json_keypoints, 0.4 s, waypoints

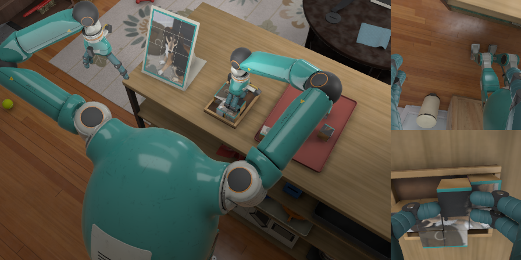R 476 -71 64, -1 -1 -100, -98 18 1, 33, tips 0 -27 130, 12 24 131, -12 24 131. L 306 346 244, 0 0 -100, 0 -100 0, 126, tips 0 75 145, 12 -74 147, -12 -74 147. Base. Camera -295 -320 1191, 45 26 -85, 43 -90 -5
{"right": {"points": [476.8, -69.6, 183.7, 502.1, -75.4, 63.6, 449.8, -65.8, 63.9], "thumb": [0.0, -26.5, 129.6], "index": [11.5, 23.7, 130.9], "middle": [-11.5, 23.9, 130.6]}, "left": {"points": [306.7, 346.5, 363.8, 306.4, 273.1, 244.0, 306.3, 419.2, 243.6], "thumb": [0.0, 75.1, 145.4], "index": [11.5, -74.1, 146.5], "middle": [-11.5, -74.1, 146.5]}, "base": [0.0, 0.0, 0.000]}

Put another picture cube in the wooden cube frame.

{"right": {"points": [475.8, -69.5, 173.0, 494.9, -74.0, 53.0, 456.8, -67.3, 52.9], "thumb": [0.0, -20.4, 127.2], "index": [11.5, 18.0, 129.3], "middle": [-11.5, 19.3, 129.0]}, "left": {"points": [306.3, 346.2, 363.8, 306.4, 273.0, 243.8, 306.3, 419.1, 243.7]}, "base": [0.0, -0.4, 0.000]}
